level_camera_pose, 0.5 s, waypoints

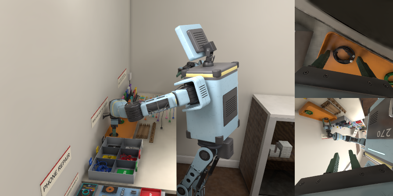R 277 519 1884, -53 20 -83, 85 9 -52, 31. L -213 845 1510, -5 100 -1, -15 0 99, 83. Base. Camera 872, 1 35 93, 100 -3 0
R569630721447520417585509448031 L447711628495600499485500599083 B500500500

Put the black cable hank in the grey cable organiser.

L447714628495600499485500599077
